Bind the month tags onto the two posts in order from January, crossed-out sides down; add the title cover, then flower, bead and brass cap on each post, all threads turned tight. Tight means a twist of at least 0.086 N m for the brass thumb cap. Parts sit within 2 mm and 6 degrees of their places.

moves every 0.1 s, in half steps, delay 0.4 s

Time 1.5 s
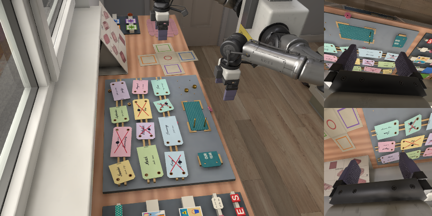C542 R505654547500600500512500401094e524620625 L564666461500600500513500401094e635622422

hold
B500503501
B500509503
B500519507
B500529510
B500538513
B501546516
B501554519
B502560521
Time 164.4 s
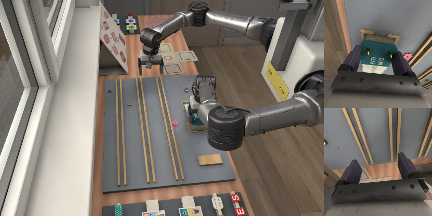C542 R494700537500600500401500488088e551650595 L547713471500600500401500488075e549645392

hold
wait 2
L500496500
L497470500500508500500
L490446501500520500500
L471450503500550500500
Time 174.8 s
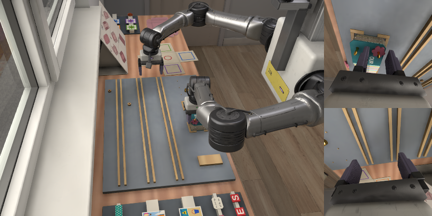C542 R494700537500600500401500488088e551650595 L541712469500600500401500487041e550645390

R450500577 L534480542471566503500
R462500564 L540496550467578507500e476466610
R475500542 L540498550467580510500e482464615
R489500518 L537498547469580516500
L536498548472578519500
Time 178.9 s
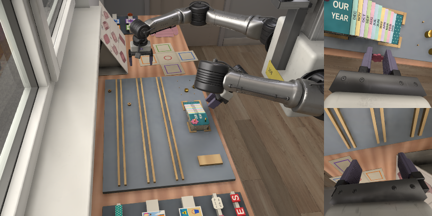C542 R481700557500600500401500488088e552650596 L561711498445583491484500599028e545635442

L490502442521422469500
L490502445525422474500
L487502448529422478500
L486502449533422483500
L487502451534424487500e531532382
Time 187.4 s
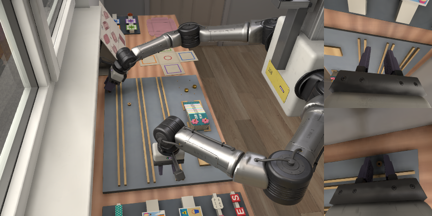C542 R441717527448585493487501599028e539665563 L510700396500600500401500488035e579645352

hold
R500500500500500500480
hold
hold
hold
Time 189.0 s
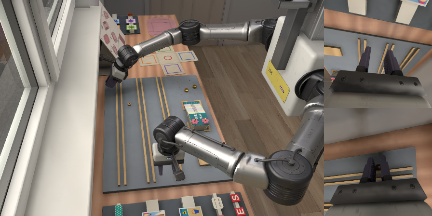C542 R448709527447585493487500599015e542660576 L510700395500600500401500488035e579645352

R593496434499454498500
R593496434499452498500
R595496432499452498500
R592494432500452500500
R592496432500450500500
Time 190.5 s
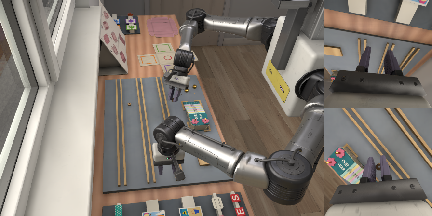C542 R523702485483585450406500533015e547657587 L510700396500600500401500488035e579645352

R576508451500468500500
R555514463500480500500e485506458
R535516476
R515510490500498500500
hold
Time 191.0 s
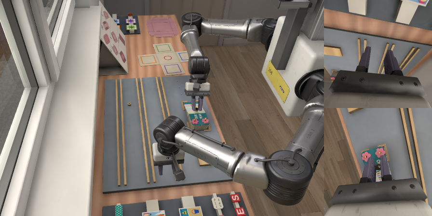C542 R547701470504585447400501494015e541658574 L510700395500600500401500488035e579645352

hold
hold
hold
hold
R498500501
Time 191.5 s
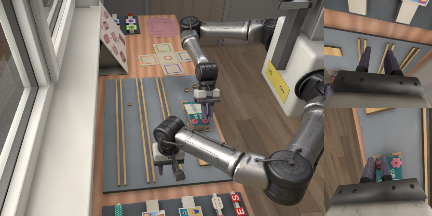C542 R553704465507585448401501487015e540659570 L510700395500600500401500488035e579645352

hold
R498500501
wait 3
R501502502
R501506502
R501510502
R500510500
R500510500
R500512500
R500512500 L500500500
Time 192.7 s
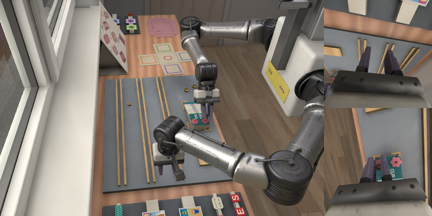C542 R553704466507585448401501487015e540660571 L510700395500600500401500488035e579645352

R500510500
R498510501
R498510501
hold
hold
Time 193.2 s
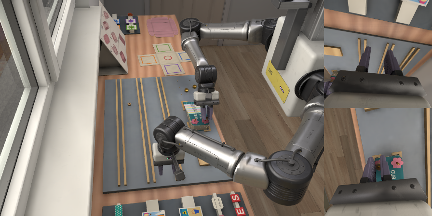C542 R553707466507585448401501487014e541662571 L510700395500600500401500488035e579645352

R500500500
hold
R500500500500500500514
hold
hold
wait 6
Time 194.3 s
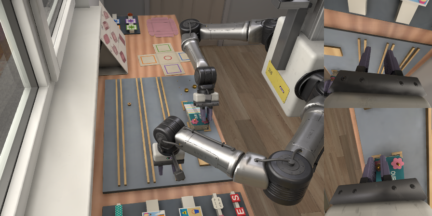C542 R553709466507585448401501487014e541663571 L510700395500600500401500488035e579645352

hold
R498496501
R488476505502500499500
R472460513506500500500
R441468527511500501500
R413488537515500503500
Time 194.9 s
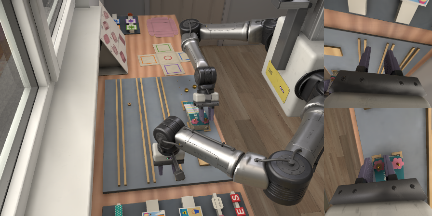C542 R553709466507585448401501487028e541663571 L510700395500600500401500488035e579645352

R400500543518500503500
R400502546520500502500
R401502545520500502500e498476501
R400502543520500504500e495472491
R400500543520500504500
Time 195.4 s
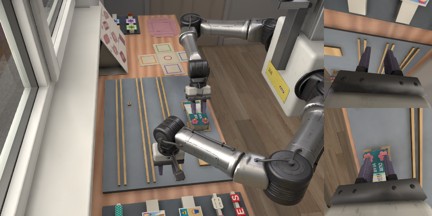C542 R539703472506589455401501487028e541655574 L510700395500600500401500488035e579645352

R400500543520500504500
R401500545520502504500
R401502545520502504500
R401502545518500503500
R400502543518500503500
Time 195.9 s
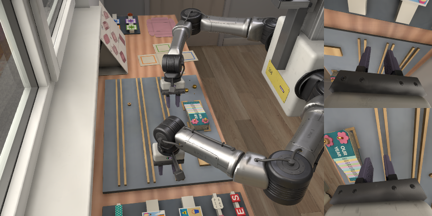C542 R513703483505596471401501487028e540650572 L510700395500600500401500488035e579645352

R400508543520500504500
R404518542520500504500
R419536535517500504500
R437550528513500502500
R460550518510500502500
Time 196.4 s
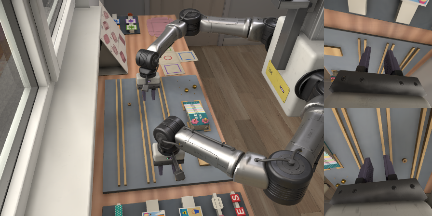C542 R487704495503599488401501488028e537648562 L510700395500600500401500488035e579645352

R477538509
R490522503
hold
hold
hold
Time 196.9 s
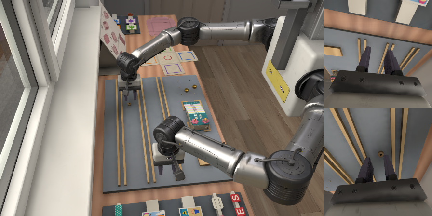C542 R470713503501600499401501488028e535654549 L510700395500600500401500488035e579645352

hold
hold
R502516499
R502530499
R502534499
R502526499
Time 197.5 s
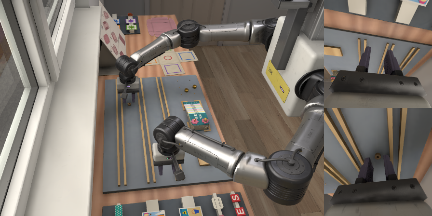C542 R469715503500600500401500488028e535654549 L510700395500600500401500488035e579645352

R500516500
hold
hold
hold
R500500500500502500480
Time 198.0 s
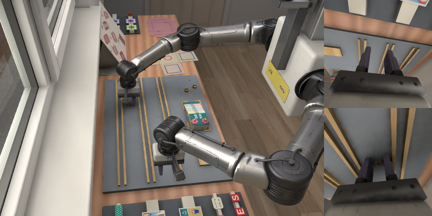C542 R470721503500600500401500488028e536658548 L510700395500600500401500488035e579645352

hold
hold
hold
hold
hold
hold
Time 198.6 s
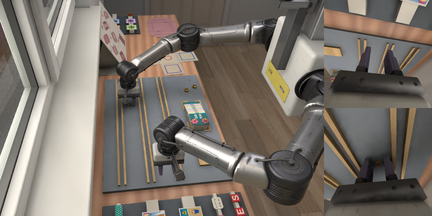C542 R470722503500600500401500489028e536658548 L510700395500600500401500488035e579645352

hold
R500480500
R500446500
R509420495
R530414485
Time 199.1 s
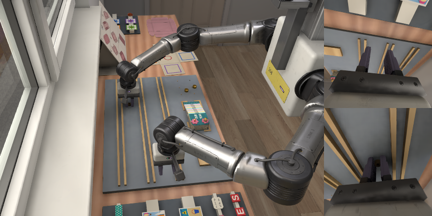C542 R470722503500600500401500489014e536658548 L510700395500600500401500488035e579645352

R558432472
R586466459
R602492450502498499500e505478530 Le501500502
R605500447
R604500446
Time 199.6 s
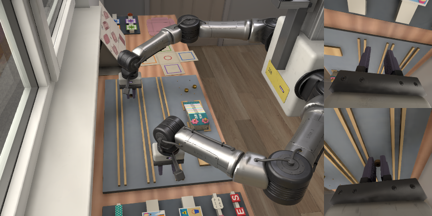C542 R476704500500600500401500489014e536648555 L510700395500600500401500488035e579645352

R605502447499500498500
R605502447
R605500447
R605500447
R605500447
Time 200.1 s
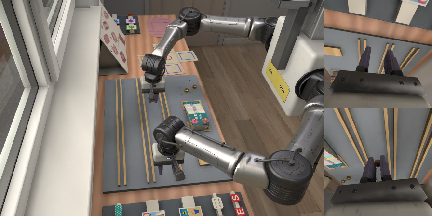C542 R502703487500600500401500488014e536644560 L510700395500600500401500488035e579645352

R599502450e495492460
R593506452
R577510461
R552518474
R528516487
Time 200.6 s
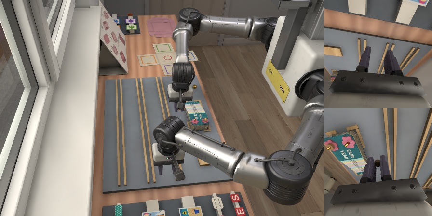C542 R529703474500600500401500488014e536642554 L510700395500600500401500488035e579645352

hold
R502502499
hold
hold
R500502500
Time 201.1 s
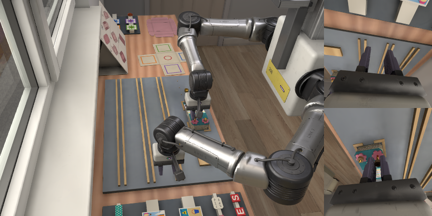C542 R542706467500600500401500488014e535644547 L510700395500600500401500488035e579645352

R500504500
R500508500
R500510500
R500512500
R500510500
R498510501
R498510501
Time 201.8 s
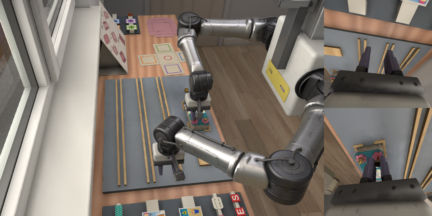C542 R542707467500600500401500488014e535644547 L510700395500600500401500488035e579645352

R500512500
R500514500
R500500500
hold
hold
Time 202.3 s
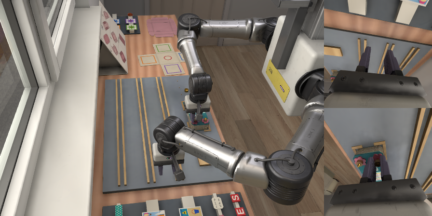C542 R541709467500600500401500488014e535646547 L510700395500600500401500488035e579645352

hold
hold
hold
hold
R502500499
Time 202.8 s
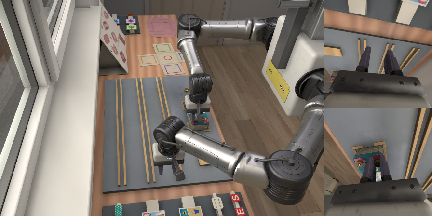C542 R542709467500600500401500488014e535646547 L510700395500600500401500488035e579645352

hold
R502502499
R500506500
R500508500
R500508500
R500506500
R500506500
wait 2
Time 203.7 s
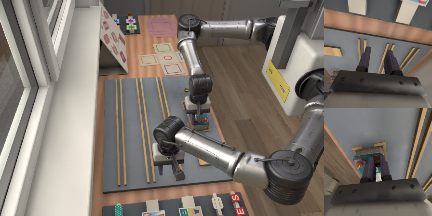C542 R542711467500600500401500488014e535647547 L510700395500600500401500488035e579645352

hold
R500500500500500500518
hold
hold
hold
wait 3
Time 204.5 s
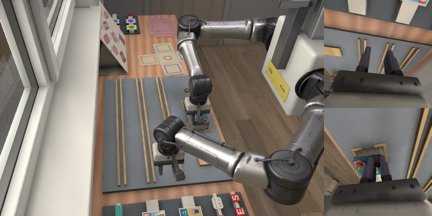C542 R542712467500600500401500488014e535647547 L510700395500600500401500488035e579645352

hold
R500486503
R499458508
R496448529
R495466565
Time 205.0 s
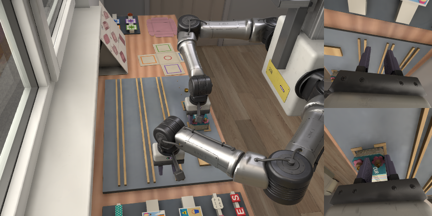C542 R542712467500600500401500488032e535647547 L510700395500600500401500488035e579645352

R494490595
R496498606
R496500606
R495500605e534492602
R493500603e540490600
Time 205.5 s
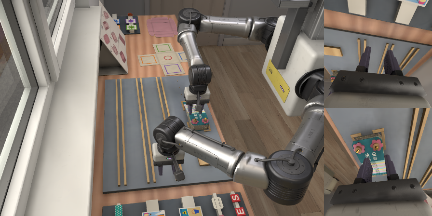C542 R541703479500600500401500488032e536642560 L510700395500600500401500488035e579645352

R495500605e547496599
R495506605e553500596
R493512603
R494524595
R497542576
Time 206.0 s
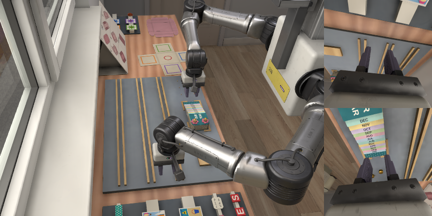C542 R539703507500600500401500488032e546641587 L510700395500600500401500488035e579645352

R499548554
R499542533
R497528515
R497514505
hold
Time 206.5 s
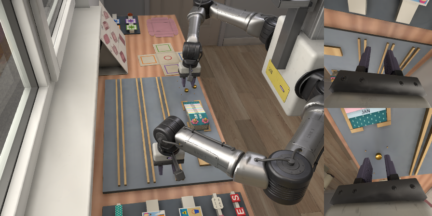C542 R538710528500600500401500488032e558644604 L510700396500600500401500488035e579645352

R500500500
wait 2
R502514499
R502530499500502500500
R502534499
R502526499e496508495
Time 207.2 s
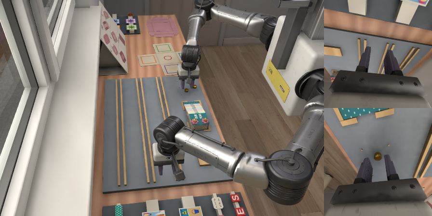C542 R538715531500600500401500488032e560647607 L510700395500600500401500488035e579645352

R502514499e496500495
R500504500
hold
hold
R500500500500500500478
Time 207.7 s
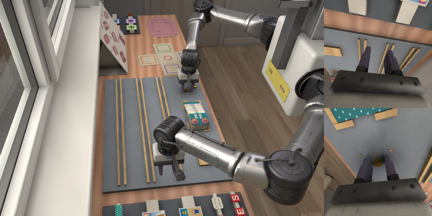C542 R538721531500600500401500489032e559650605 L510700395500600500401500488035e579645352

hold
hold
hold
hold
hold
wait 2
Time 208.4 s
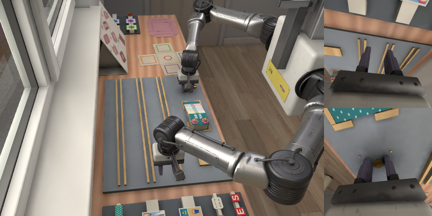C542 R538721531500600500401500489023e559650605 L510700395500600500401500488035e579645352

R500482500
R500450500
R499424490500494500500
R499414472500486500500
R503430442500472500500
R504462412500458500500e445474429
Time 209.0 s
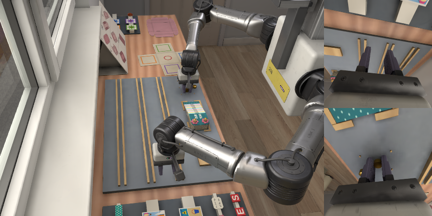C542 R538719531500600500401500489019e560648606 L510700395500600500401500488035e579645352

R505490395500448500500e434486404
R506498390500444500500
R506498390500444500500
R506498390499446498500
R506498390499446498500
